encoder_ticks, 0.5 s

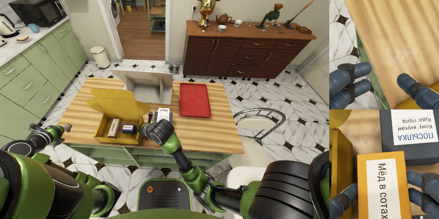R joints -46 1 132 8 -86 132, 412 76 128, 47 -3 -88, -6 -100 0, 50, tips 0 -35 145, 12 32 147, -12 32 147. L joints 63 -1 140 54 -103 106, 355 511 173, 40 33 -85, 82 -54 17, 29, tips 0 24 146, 12 -23 146, -12 -23 147. Torso joints 590. Base. Head 0 54. Camera 104 1 745, 58 0 -81, 0 -100 0
1521,2060,3552,2140,1067,3550,50,0,-35,145,12,32,147,-12,32,147,2767,2039,3646,2659,877,3250,29,0,24,146,12,-23,146,-12,-23,147,590,0,0,2048,2049,2667

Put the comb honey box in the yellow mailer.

1406,2224,3335,2055,1126,3632,35,0,-22,142,12,20,145,-12,22,145,2768,2038,3647,2660,876,3250,29,0,24,146,12,-22,146,-12,-23,147,590,0,0,2048,2048,2667
